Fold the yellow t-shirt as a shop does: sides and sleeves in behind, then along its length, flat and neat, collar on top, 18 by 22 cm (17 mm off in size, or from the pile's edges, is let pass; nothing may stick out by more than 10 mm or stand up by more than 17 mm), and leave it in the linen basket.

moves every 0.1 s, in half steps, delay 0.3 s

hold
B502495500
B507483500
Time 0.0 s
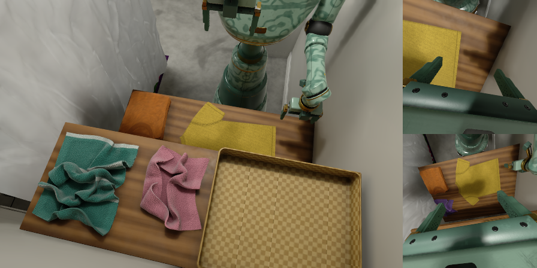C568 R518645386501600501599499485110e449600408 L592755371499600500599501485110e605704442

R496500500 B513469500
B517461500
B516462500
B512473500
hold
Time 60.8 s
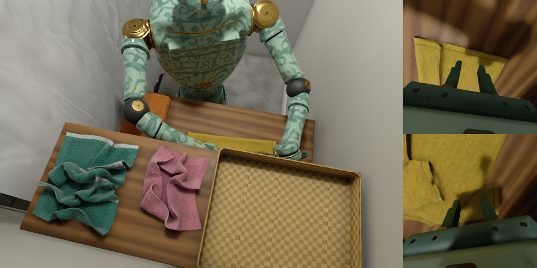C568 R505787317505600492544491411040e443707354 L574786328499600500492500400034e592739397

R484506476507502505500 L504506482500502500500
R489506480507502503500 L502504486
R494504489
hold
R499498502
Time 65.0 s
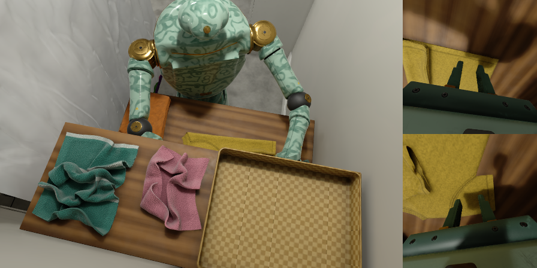C568 R501789308500600500542500409035e440732348 L575788321500600500491500400028e595750388

R496510483 L495514476
R497514481 L496516474
R497516481 L496518474
R497518481499500502500 L497520477
R495518482 L497520477499500497500
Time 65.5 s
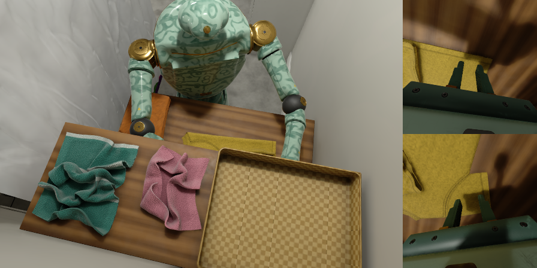C568 R500792304500600501542500409035e443733348 L573792314499600501491500400026e589750384

R496518483 L495520476
R497518486 L496520479
R497518486 L497520481
R498516488 L498518484
hold
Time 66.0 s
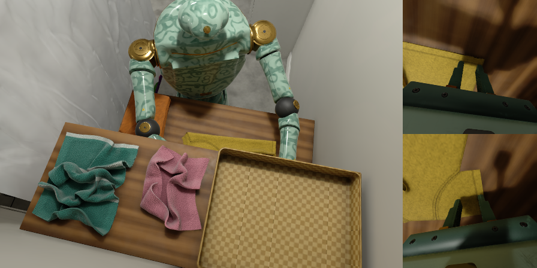C568 R499797299500600501542501409035e447735349 L572797308500600501491501400026e581748380

R498502499
hold
L499500502
hold
R499504502 L501504503
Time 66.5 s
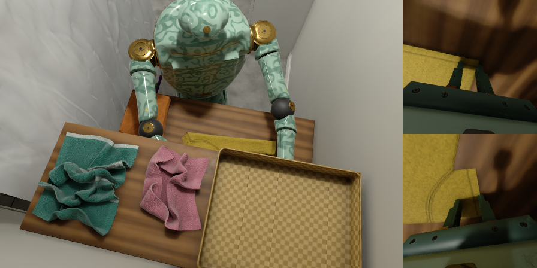C568 R499799297500600500542500409035e449736349 L572800306500600500491500400026e577746378

R498510504 L502510505
R498510504 L501510507
L500504504500500500497
R499498502500500500497
R499500502500500500496
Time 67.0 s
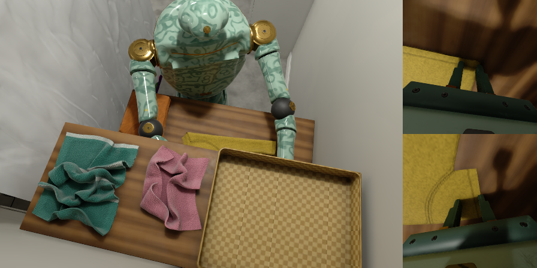C568 R499801298500600500542500409035e449737349 L572802307500600500491500400026e578747379

hold
R499500502500500500503
hold
L500500500500500500503
R500498500
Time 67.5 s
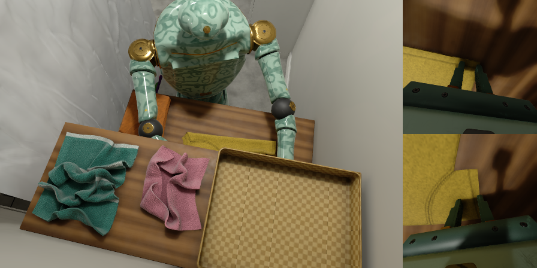C568 R499801298500600500542500409034e449737349 L573802307500600500491500400023e578748379

L500500500500500500497
hold
hold
R500502500
L499502502
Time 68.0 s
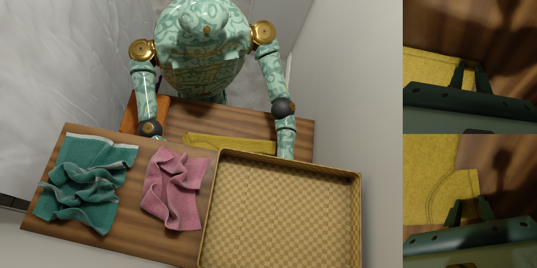C568 R499801298500600500542500409034e449737349 L573802307500600500491500400023e578747379

hold
L500502500499500502503
hold
L500502500500500500500
L501502503500500500497
hold
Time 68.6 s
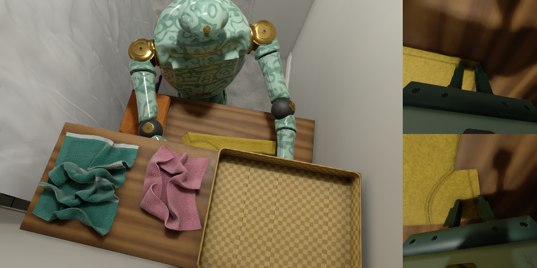C568 R499801298500600500542500409034e449737350 L572802307500600500491500400026e578747379

hold
L500502500
hold
hold
R499504502 L500504500500500500503
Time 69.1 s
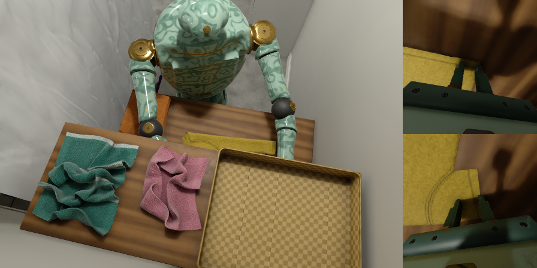C568 R499801298500600500542500409034e449737349 L572802307500600500491500400023e578748379

hold
R500504500 L499504502500500500497
hold
hold
hold
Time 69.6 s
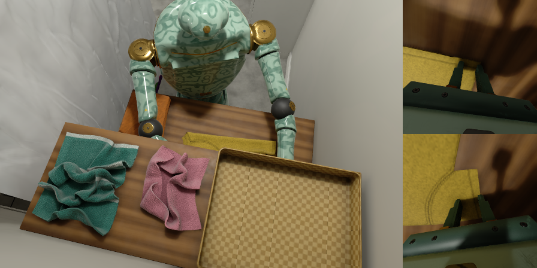C568 R499801298500600500542500409034e449737349 L572802307500600500491500400025e578747379

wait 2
R498504504500500500493 L501504503500500500495
R497504507500500500490e487512501 L501504507500500500490
R496504509 L501504507
R496504509500500500493 L501506507500500500497
hold
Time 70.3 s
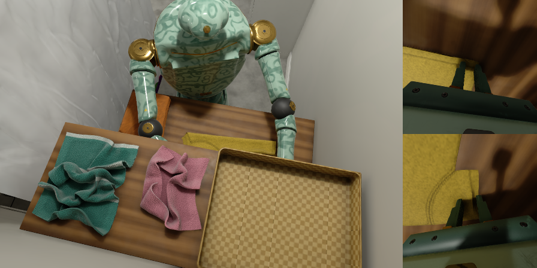C568 R499801298500600500542500409024e448738349 L572802307500600500490500400013e579748379

R497504507500500500496 L501506507500500500497
R499504508 L501506507
R497504507502500501496 L501504507500500500497
R497504507
R497504507502500501497
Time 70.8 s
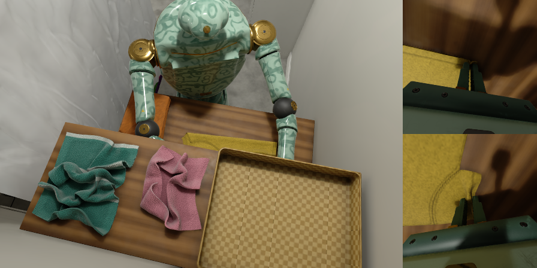C568 R498801300500600499542499409014e445739349 L573802308500600500490500400005e581750381

R497504507
R498504506500500500503
hold
hold
hold
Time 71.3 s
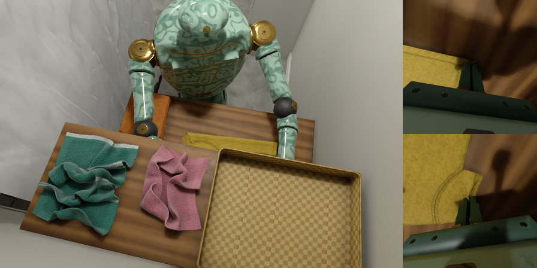C568 R497801301500600500542500409005e443739349 L573802309500600499490499400002e581750381

R499504502502500501495
hold
hold
hold
hold
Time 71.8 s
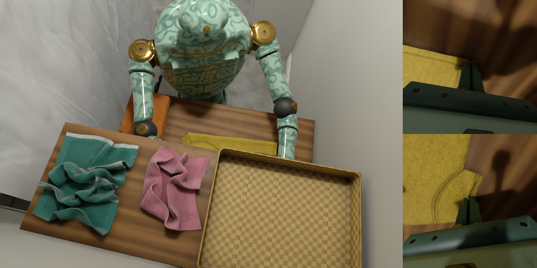C568 R497801301500600500542500409003e444739349 L573802309500600499490499400002e581750381

hold
R499498502 L501500503
R499490502 L501496503
R501480503500502500500 L499494502
R500474504 L499490502
R499472506500504500500 L499488502
R500472509500506500500 L501488503
R501470513500508500500 L500488504
R501468518500510500500 L501488507
